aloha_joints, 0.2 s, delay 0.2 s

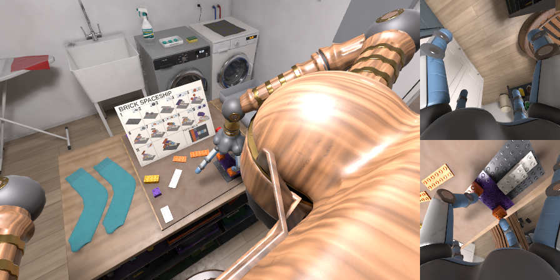R joints 96 105 -125 136 74 -55 -120, 354 -500 962, 0 0 -100, -94 35 0, 77, tips 0 -48 179, 146 0 158, 0 48 179, -146 0 157. L joints -28 77 87 116 -79 -98 4, 554 476 1067, 0 0 -100, 0 -100 0, 195, tips 0 110 179, 110 0 179, 0 -110 179, -110 0 179. Torso joints 423. Base. Head -50 48. Camera 86 -63 1665, 43 -50 -75, -76 -65 0
[-0.492, 1.335, 1.519, 2.018, -1.377, -1.718, 0.065, 1.00, 0.000, 0.110, 0.179, 0.110, 0.000, 0.179, 0.000, -0.110, 0.179, -0.110, 0.000, 0.179, 1.677, 1.825, -2.179, 2.366, 1.300, -0.963, -2.089, 0.39, 0.000, -0.048, 0.179, 0.146, 0.000, 0.158, 0.000, 0.048, 0.179, -0.146, 0.000, 0.157, 0.423, 0.000, 0.000, 0.000, -0.866, 0.844]

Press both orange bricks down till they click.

[-0.492, 1.335, 1.519, 2.018, -1.377, -1.718, 0.065, 1.00, 0.000, 0.110, 0.179, 0.110, 0.000, 0.179, 0.000, -0.110, 0.179, -0.110, 0.000, 0.179, 1.667, 1.816, -2.181, 2.346, 1.303, -0.962, -2.096, 0.40, 0.000, -0.049, 0.179, 0.145, 0.000, 0.159, 0.000, 0.049, 0.179, -0.146, 0.000, 0.157, 0.423, 0.000, 0.000, 0.000, -0.865, 0.844]
